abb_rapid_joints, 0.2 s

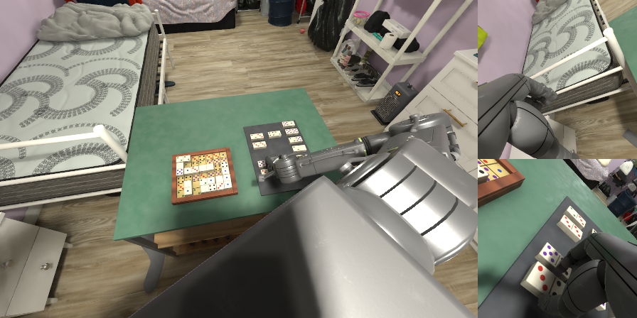R joints 4 74 -57 121 -1 -59 102, 342 -348 765, -1 0 -100, 90 -43 -1, 14, tips 13 20 104, 13 57 105, 5 37 57, -9 34 52, -18 33 47. L joints -55 89 75 125 80 -76 36, 434 364 1135, 0 0 -100, -100 0 0, 81, tips 13 10 103, 18 -89 104, 3 -90 105, -11 -90 102, -24 -88 86. Torso joints 760. Base. Head -35 57. Camera 110 -40 1417, 45 -31 -84, -57 -82 0
T_ROB_R: MoveAbsJ [4.1,73.7,-57.4,120.5,-0.7,-59.4,102.3], vmax, fine, tool0;
T_ROB_R: g_MoveTo 14.0;
T_ROB_R: Set_thumb [12.8,20.2,104.4];
T_ROB_R: Set_index [13.0,57.0,105.5];
T_ROB_R: Set_middle [5.5,36.6,57.2];
T_ROB_R: Set_ring [-8.6,33.9,51.9];
T_ROB_R: Set_little [-18.0,33.4,46.6];
T_ROB_L: MoveAbsJ [-55.4,89.0,74.6,125.4,79.6,-75.6,35.8], vmax, fine, tool0;
T_ROB_L: g_MoveTo 80.6;
T_ROB_L: Set_thumb [12.7,10.4,103.3];
T_ROB_L: Set_index [17.7,-89.1,104.2];
T_ROB_L: Set_middle [3.4,-89.5,105.2];
T_ROB_L: Set_ring [-10.5,-90.1,102.1];
T_ROB_L: Set_little [-23.7,-87.9,85.7];
Set_torso [760.2];
Set_base [0.0,0.0,0.0];
Set_head [-34.7,56.9];

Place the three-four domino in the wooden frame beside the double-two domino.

T_ROB_R: MoveAbsJ [9.1,72.5,-56.6,123.6,5.1,-64.5,97.4], vmax, fine, tool0;
T_ROB_R: g_MoveTo 0.0;
T_ROB_R: Set_thumb [13.5,30.6,102.2];
T_ROB_R: Set_index [14.5,45.6,102.8];
T_ROB_R: Set_middle [5.5,36.6,55.1];
T_ROB_R: Set_ring [-8.7,34.0,51.5];
T_ROB_R: Set_little [-17.6,33.3,45.2];
T_ROB_L: MoveAbsJ [-55.4,89.1,74.5,125.3,79.5,-75.5,35.8], vmax, fine, tool0;
Set_base [0.0,0.1,0.0];
